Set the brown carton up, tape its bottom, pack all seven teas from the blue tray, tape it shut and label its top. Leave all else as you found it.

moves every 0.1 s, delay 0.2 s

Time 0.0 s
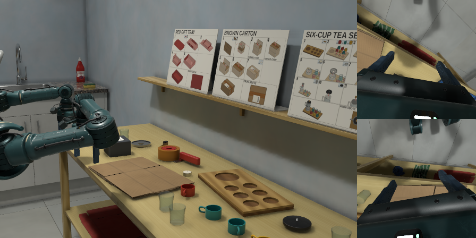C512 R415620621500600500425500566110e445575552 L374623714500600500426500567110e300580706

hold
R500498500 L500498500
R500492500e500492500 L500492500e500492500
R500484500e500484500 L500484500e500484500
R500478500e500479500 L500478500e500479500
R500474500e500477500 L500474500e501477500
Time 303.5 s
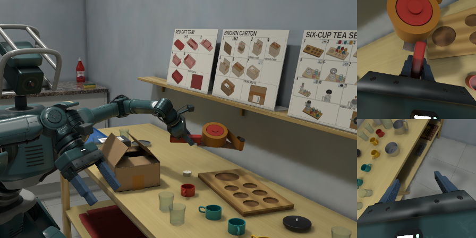C512 R461595478562574474461500408090e361563455 L518613666557573537501544410022e438584702

L519478485505533500500
L520478487504532498500
L521478489503531497500
L520478489503530497500
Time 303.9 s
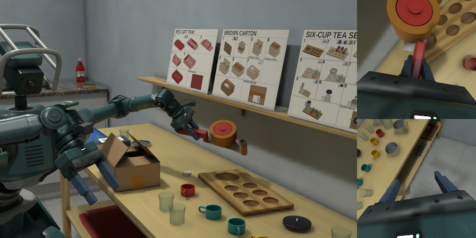C512 R461595478562574474461500408090e361563455 L525604660567573511457550425022e435585703

L519478488503529497500
L517478488503528496500
R500500500 L516477488503528494500e505489495
R502500503500499500500 L513477487504526491500
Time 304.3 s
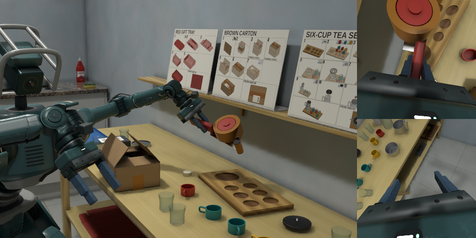C512 R461595478562574474461500408090e361563455 L535594654567571480428556458022e438583701

R506500510499496500504 L510476486505524489500
R516499527497490499500 L507480485505521489500
R526498544494485498505e530485510 L505482486504518489500
R531498553493483497500e537482515 L502482486504516487500
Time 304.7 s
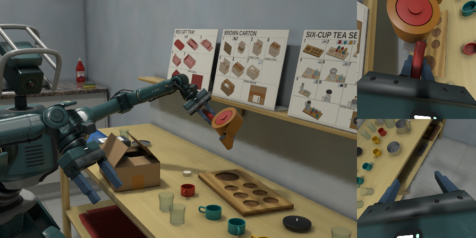C512 R463595481563574476465499406094e363562456 L539586649566566463426566487022e440579700

R532499555494482497503e538485517 L500481485504515485500
R531499554494481498500e539489519 L499481483504515484500
R531499554494481498503e538491520 L498481483504514483500
R531499554494482497500e538493522 L497481483504514482500
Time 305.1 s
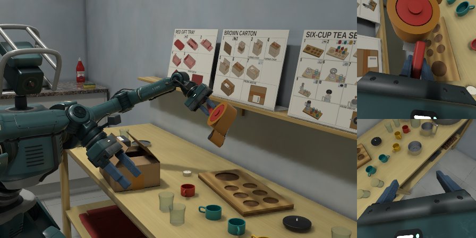C512 R476595504571570486490490401099e377556461 L540578643567556452441580510022e441578699

R531499554494482497500e537495525 L496481482504514482500
R530499553494482498500e536497527 L497481482504514483500
R530499553494482498505e534499528 L497482482504514483500
R531498554494481497500e534500531 L496481482504514483500
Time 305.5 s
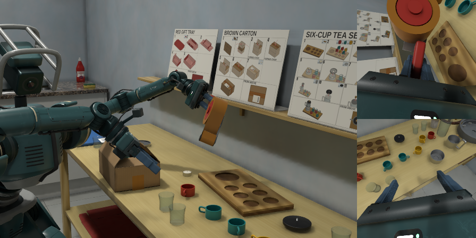C512 R489595528574567500517481403102e394553472 L539571635569543442467590527022e440579699

R530499554494481497503e532503532 L495481483504514483500
R530499554494482497500e531506534 L495480483504514482500
R528499550494483497500e528507534 L496483484503513484500
R517499531497489498500 L497489490501508490500
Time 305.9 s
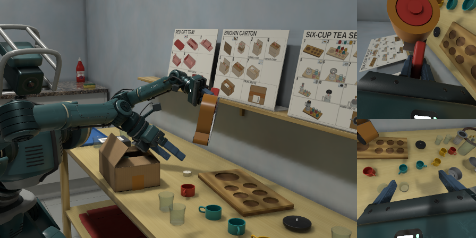C512 R502595551575565515542472414110e409553485 L537563628565531431498592539022e441578699

R506499510499496499500
hold
hold
L500499500498500501500
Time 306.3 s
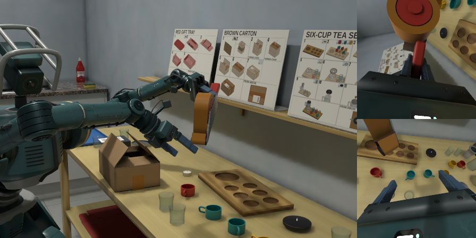C512 R508595563573564521552467421110e417555495 L536559624562525426514590542022e442578698

hold
R499499499
L499499500498500500500
hold
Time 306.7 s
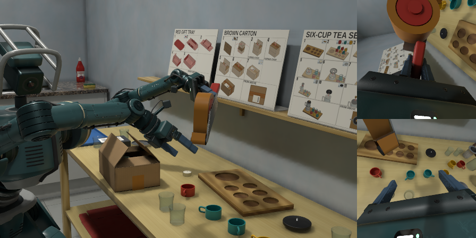C512 R508595562574564521552467421110e416555494 L536560624562525425513590541022e442578698

R499500500 L500499500498500501500
hold
hold
B499500503
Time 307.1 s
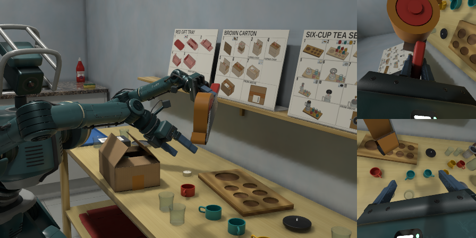C512 R508595562574564521552467421110e416555494 L536560624562524425513591540022e442578698

B495500511
B490500522
B485499534
B480499545
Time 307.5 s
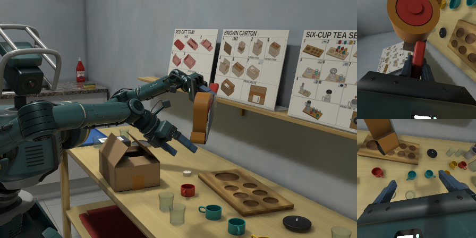C512 R507595566573564523553467422110e417555495 L534560628563525427512591541022e440578699

B476499555
L498498501 B472498563
B470498569
B468498573
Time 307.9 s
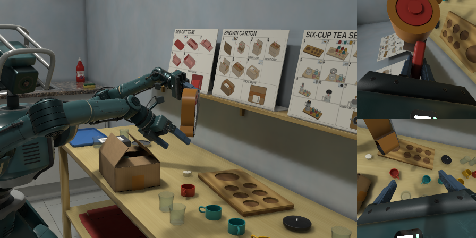C512 R500595589569564533564467431110e420555505 L518560655573525436506591542022e418578710

B466497577
B466497578
B466497578
B468497575
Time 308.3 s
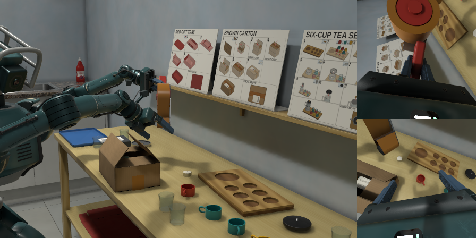C512 R482595623560564548578467447110e423555523 L485560691586524454497591542022e376578722

B469498571
B472498565
B475498557
B479499549
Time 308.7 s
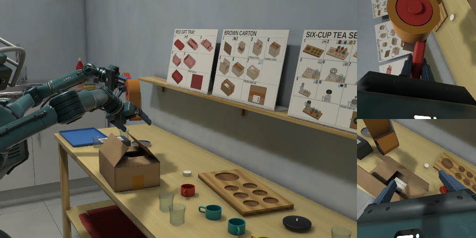C512 R458595651548564560588467465110e422555541 L445560719594524474487591540022e331578725

B483500539
B488500528
B493499516
hold
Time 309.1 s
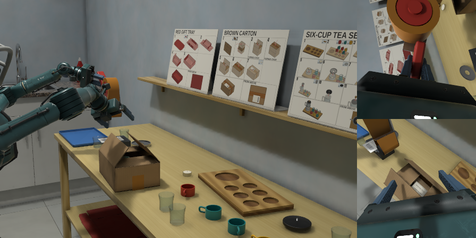C512 R439595666539564566592467478110e419555553 L418560731596524487482591538022e301578721

hold
hold
hold
hold
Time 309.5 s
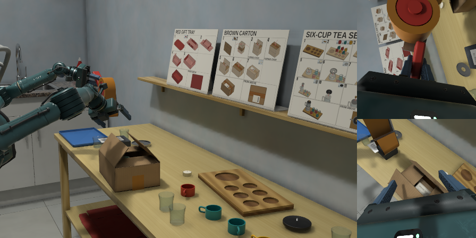C512 R438595667538564567592467479110e419555555 L415560732596525489481591538022e296578720

hold
R509515508500501500500
R516529516500501500497
R514533513500502501500
R508527506500503500500
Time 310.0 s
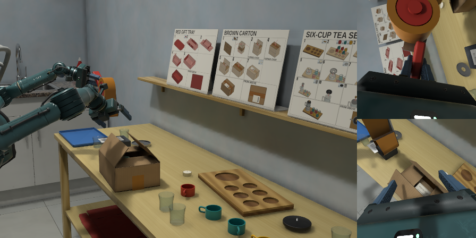C512 R439597669539564566592467479110e419556557 L415559732596524489481591538022e296578720

R507524503498503501500
R510524504496503502497
R509525503500504507496
R506525501506506511500
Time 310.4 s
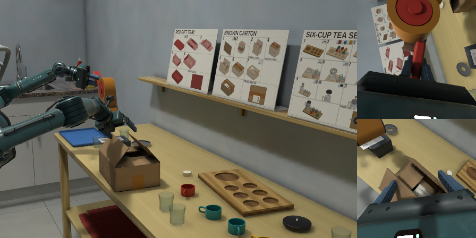C512 R443609673540565564592468476107e420563562 L415559732596524489481591538022e296578720

R501524499512510511497
R497524498514513510500
R496527497513512510497e506517493
R497528497511508510500e507523493
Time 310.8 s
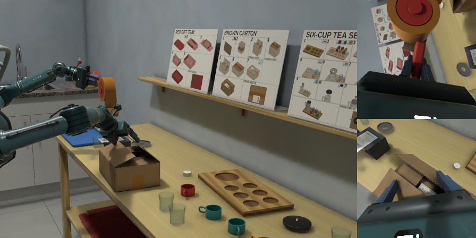C512 R446619674538565566592482465099e422570563 L415559732596524489481591538022e296578720

R498521498506504506497e505518494
Re502509498
R499509499499500501497
hold
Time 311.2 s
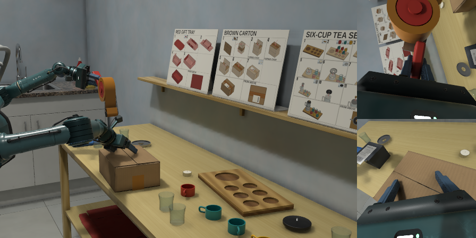C512 R445626673539558571588500452093e425577560 L415559732596524489481591538022e296578720

R500509499498500501497
hold
R500509499497500501497
hold
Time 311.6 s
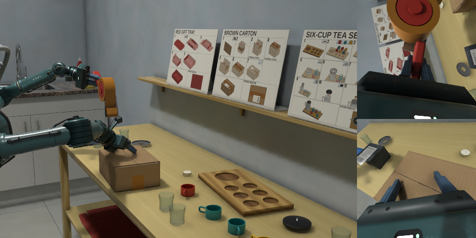C512 R445626673539558572588500452087e425578559 L414559732596524489481591538022e296578720

R500509499498500501497
hold
R499509499498500501497
Re501509500
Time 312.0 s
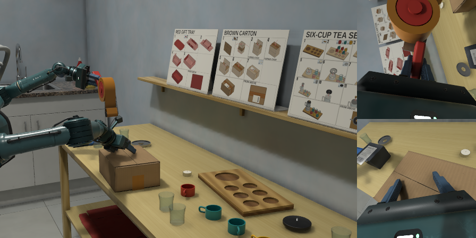C512 R445626673538558572588500453081e425578559 L414559732596524489481591538022e296578720

R500509499e502519500
Re503528498
R500510499e503532499
Re500534499
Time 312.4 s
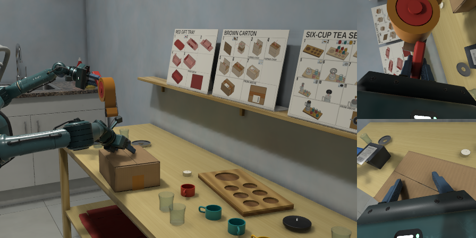C512 R445626673538558572588500453078e426581559 L414559732596524489481591538022e296578720

Re499534500 Le499499500
Re497531502
hold
hold
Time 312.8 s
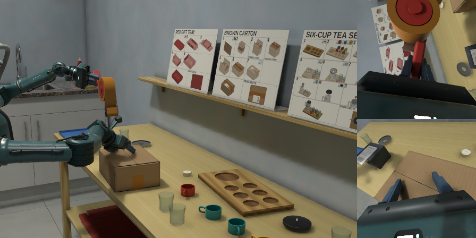C512 R445626673538558572588501453078e426594558 L414559732596524489482591538022e296577720

hold
hold
hold
Le502506501
hold
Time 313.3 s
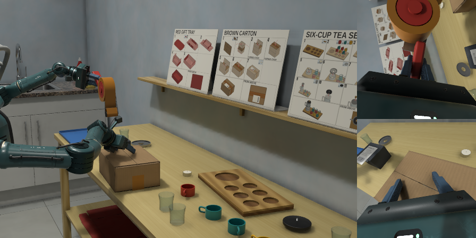C512 R445626673538557572588501453078e426598558 L414559732596524489481591538022e296577720

L501501501e504509502
Le504508502
hold
Le502505501
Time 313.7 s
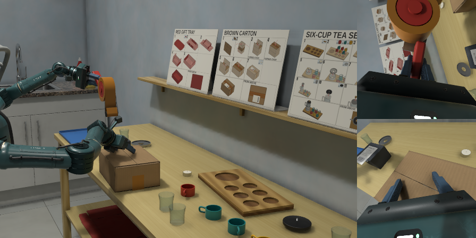C512 R445626673538557572588501453078e426599558 L415559732596524489481591538022e297580720

Le504510502
hold
Le504507502
hold
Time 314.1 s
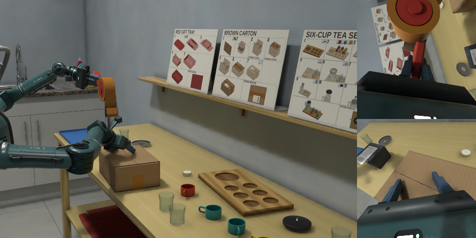C512 R445626673538557572588501453078e426599558 L414560732596525489481591538022e298583720

Le506507501
Le507509501
Re499503501 L509495490e516512502
L524489473
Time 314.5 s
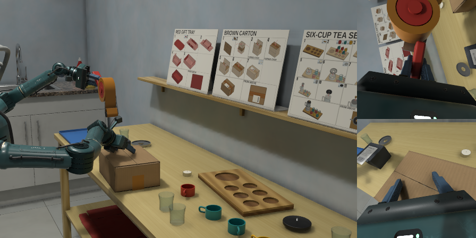C512 R445626673538557572588501453078e426598558 L414560732596524489481591538022e299585721

L536487460
L539482455
L537482456499501499500
L537483456
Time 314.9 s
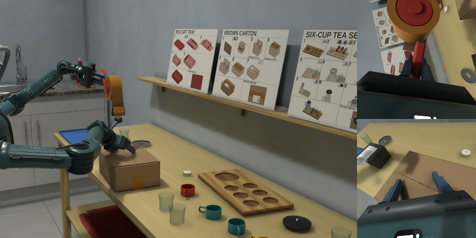C512 R445626673538557572588501453078e426599558 L425555720596524489481591538022e309587722

L536484456500501499500
L535485456
L533489455502501501500
L530494454505501503500
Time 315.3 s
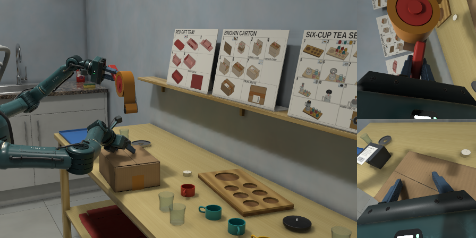C512 R445626673538557572588501453078e426599558 L440549700596525489482590539022e328583719

L526498451509500504500
L522502449512500505500
L520505448514501506500
L520506448514501506500
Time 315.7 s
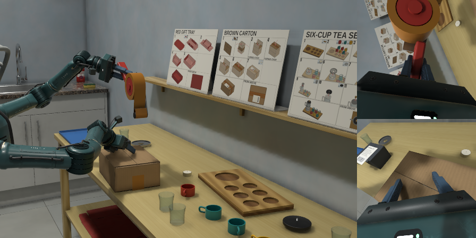C512 R445626673538557572588501453078e426599558 L454547677594533493475582551022e349574709

L520506448514501506500
L520505447514501506500
L520505448514500506500
L520506449514500507500
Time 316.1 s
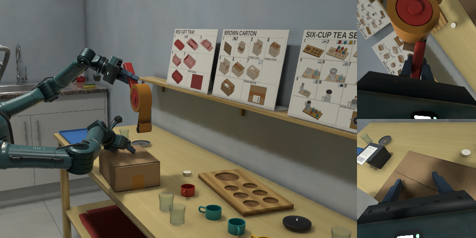C512 R445626673538557572588501453078e426599558 L461550657591542500469568567022e359567699

L519511452515500507500
L517518455516501507500
L516527460517501508500
L515535466517500508500
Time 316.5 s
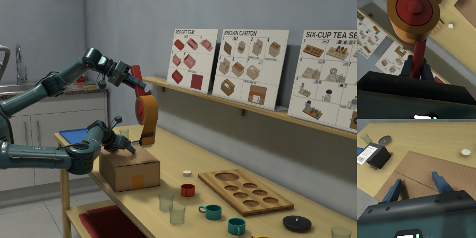C512 R445626673538557572588501453078e426599558 L470554635585551511462546580022e372558678

L515542469518500508500
L515545470519500509500
L512542474518500509500
L508538481515501508500
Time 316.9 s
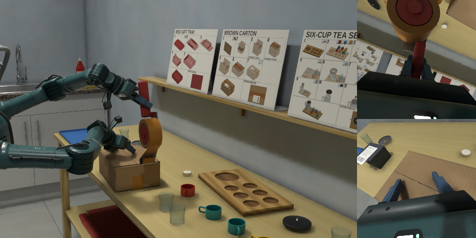C512 R445626673538557572588501453078e426599558 L476571620578556527458516589022e380558657

L505534490512501506500
L502529497510500504500
L500521500506500503500
L500510501502500502500
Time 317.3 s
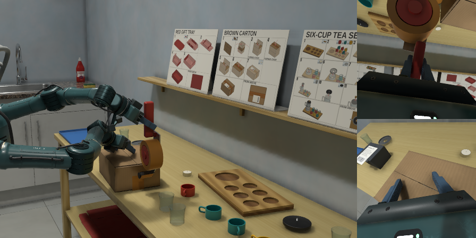C512 R445626673538557572588501453078e426599558 L480588612572557540458490590022e384566639

hold
hold
L500499501500500500500
L500501501503500501500
L500503502507500503500e502507490
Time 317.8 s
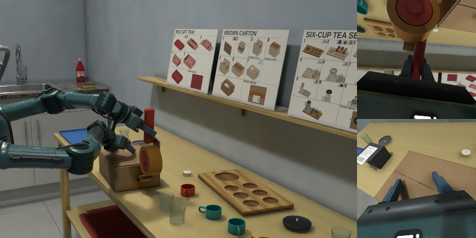C512 R445626673538557572588501453078e426599558 L480591612571557541458487590022e384567639

L500505501507500503500
L500503501504500502500
hold
hold
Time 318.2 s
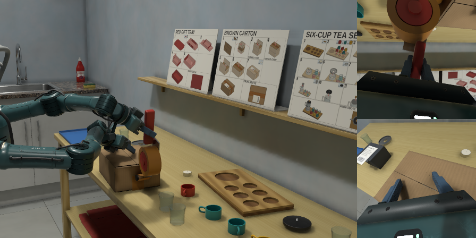C512 R445626673538557572588501453078e426599558 L479592612569556545459480589022e384570636

L499500504
L499499505
L499495507501500501500
L498490508501499500500
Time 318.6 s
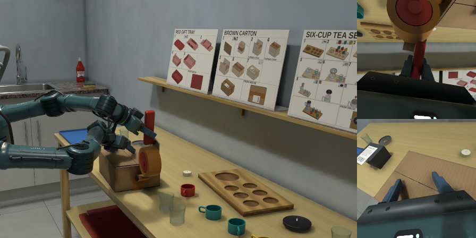C512 R445626673538557572588501453078e426599558 L479592612569556545459480589022e384570636

L498487508501499500500
L498488506501499500500
L499491506
hold
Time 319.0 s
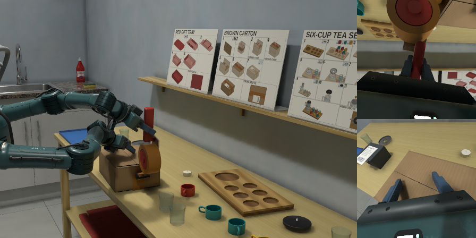C512 R445626673538557572588501453078e426599558 L479589614570557543459483589022e384568639

hold
hold
L498494506502500501500
L497489508501500500500
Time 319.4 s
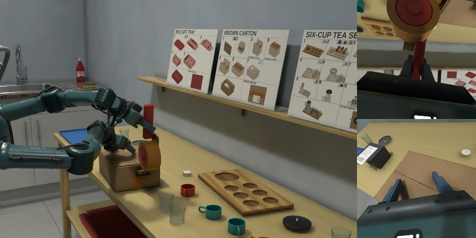C512 R445626673538557572588501453078e426599558 L479587614570557543458484589022e384567639

L497486509500499500500
L498486509500499500500
L497486509500499499500e499496508
L497486510499499499500
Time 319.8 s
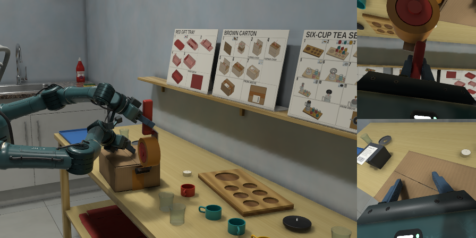C512 R445626673538557572588501453078e426599558 L478583616571557541458487590022e383565642

L497488511498500499500
L496488511498500499500
L496490512497499498500
L496491512496499498500
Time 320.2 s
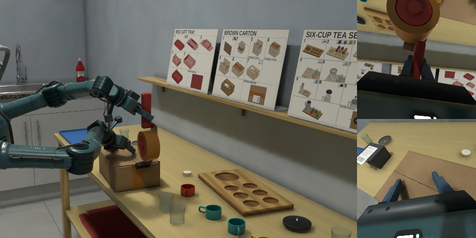C512 R445626673538557572588501453078e426599558 L477577619573557538458493591022e383563647

L496493511495500498500
L495494512495500498500
L495496513495500498500
L495498513495500498500
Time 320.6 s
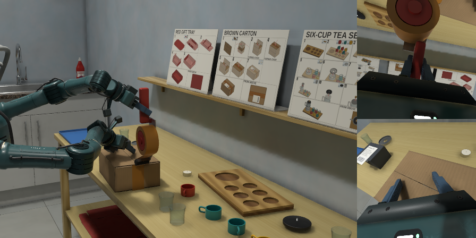C512 R445626673538557572588501453078e426599558 L474574624574557535457500590022e381561654

L495500513495500498500
L495501513496500498500
L495502513496500498500
L495503513496500498500
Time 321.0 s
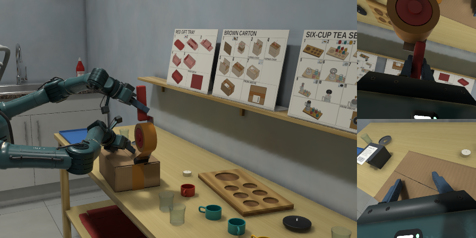C512 R445626673538557572588501453078e426599558 L472573629576557531458507590022e379561663

L495505513496500498500
L496507513497500499500
hold
L501508504
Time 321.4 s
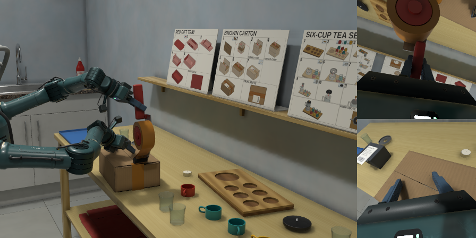C512 R445626673538557572588501453078e426599558 L469573634578556527458514590022e377562671

hold
hold
R492505492498507500500 L499506510499500501500
R482500485498513500497 L495505517498500500500
